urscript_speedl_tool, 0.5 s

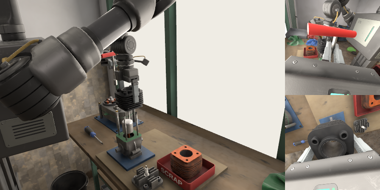R -75 281 812, 1 100 0, 55 0 -83, 100. L -152 172 1001, 25 0 -97, -97 0 -25, 9. Base. Camera 565, -2 32 95, 100 6 0

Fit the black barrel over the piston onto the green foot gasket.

speedl(in_tool([-0.029, 0.006, 0.016, 0.01, 0.00, -0.08]), a=5) # right
rq_move(47) # right
speedl(in_tool([0.000, 0.000, 0.000, 0.00, 0.00, 0.00]), a=5) # left
rq_move(245) # left
set_base([0.000, 0.000, 0.000])
